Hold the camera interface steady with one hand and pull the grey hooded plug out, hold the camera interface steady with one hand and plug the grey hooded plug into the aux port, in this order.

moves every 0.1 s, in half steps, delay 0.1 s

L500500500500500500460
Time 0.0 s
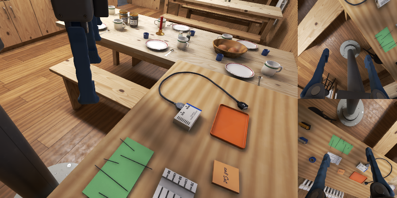C542 R474555319500600500482500598124e472501236 L461555385500600500518500402124e433514461

R508504501500516498500 L506504501498502498460
R520512504498540496500 L514510501497506494460
R539524510497570494500 L528522505493512491500
R557534516497594492500 L544534507491518487460
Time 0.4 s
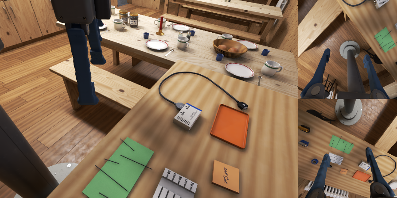C542 R476556319501600499495501600124e472501236 L462556385502600499516498401106e432515461

R574546522497610488500 L557544508490520485466
R587554530498618486500 L568552507490520481500
R593560536500620482500e530548558 L574556506490520481500
R596560544502620480500 L576558506490520481500
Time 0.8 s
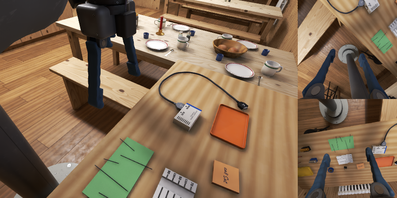C542 R489564323506600495556501583124e476505242 L472564387510599492504492400077e430521464

R593562548504620478500 L578558504492520481500
R591560552506620479500 L576558504492520479500e489554505
R591562556509620477500 L576558502492520477500
R588562558511618475500 L576558500492520477500
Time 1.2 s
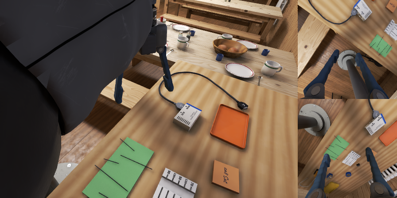C542 R504574331511599490596491525124e481514254 L485574387519597485491487401058e428528465

R586562560513618473500 L576558500492520477500
R584562561513616471500e509538585 L577558498492520477500e494536499
R582562563515616469500e504526591 L577558496494520477500e496530498
R582564565518616468500e500516597 L577558494494520477500e498526496
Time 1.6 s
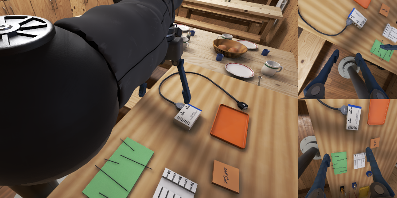C542 R519585341517597486587478456124e484523269 L498584387529593479477485404058e427537465

R580566565520616468500e495518600 L577556494494518477500e503522494
R580568565522616466500e491524606 L575558492495518475500e503520492
R574568562524614464500e484530607 L576558490495518475500e507514491
R570568556524614462500e477534606 L576558488497518475500e511512487
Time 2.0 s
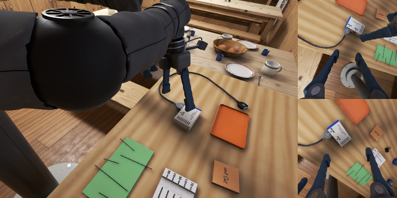C542 R533597352523595481534474409124e483526286 L511594386537588472465486407058e427540464

R563566547526612463500e473540600 L576558486497518475500e516508484
R554562538528612461500e470540591 L574558484497518475500e522496480
R544556525526596465500e470540571 L570556483497516474500e526488479
R535548516521574470500 L566554481497516474500e531482475
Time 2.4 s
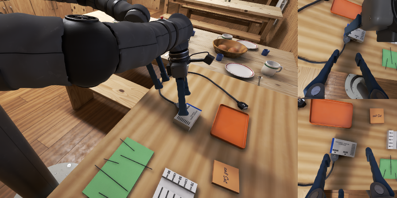C542 R543608360529593477465488407124e479532305 L524604384546582466453490412058e430542461

R523538507514546481500 L560550482499516474500e529488475
R516526502 L552544481499516474500e527494475
R508516499 L542536482498514478500e523502476
L534530482498510482500e518504478
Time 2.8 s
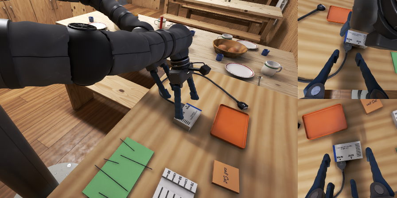C542 R547614361532592476440500420124e475538313 L534613380554575461444497417058e435540456

R502504502 L526522487e516504482
L515516490e514498485
L509508495500500498500e511492489
R500500500 L504504496e509488493
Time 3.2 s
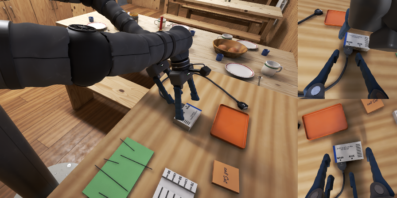C542 R547615361532592476440500420124e474539313 L538617378557571458441500419058e438540453

Le507486495
hold
Le504488496
hold
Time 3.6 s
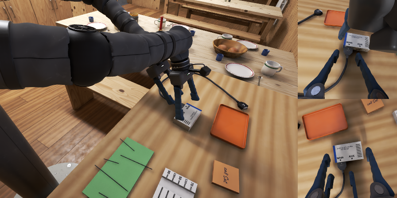C542 R547615361532592476441500420124e474539313 L538617378557571458441500419058e440538452

hold
hold
R500502500 L502502498
R502512496 L507508491e511494487
R507524491 L514516483e523490474
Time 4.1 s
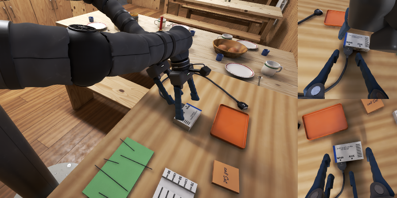C542 R547615361532592476441500420124e474539313 L538617378557571458441500419058e440537452

R511536487 L522524478e530488461
R515540488 L526530479e533492455
R511536491 L524528482
R509526493 L519520488
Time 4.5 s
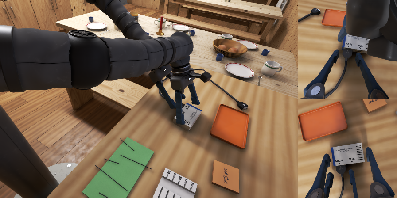C542 R549620359532592476440500420124e473542314 L541621375557571458441500419058e445535446

R506514497
hold
hold
R500500500500500498481 L500502500500500500469
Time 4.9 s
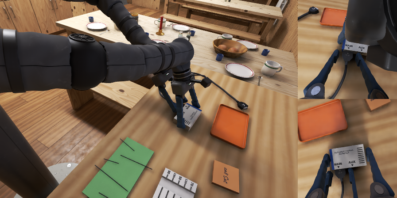C542 R550623358532592476441500420124e471544317 L544624373557571458441500419058e447536442

hold
hold
hold
R500500500
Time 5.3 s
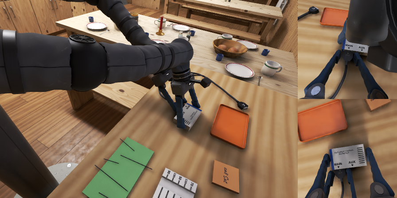C542 R550623358533591476441501420122e472544316 L544624373557571458441500419037e447536442

hold
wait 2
R500504500
R500508500 L498500502
L493500505
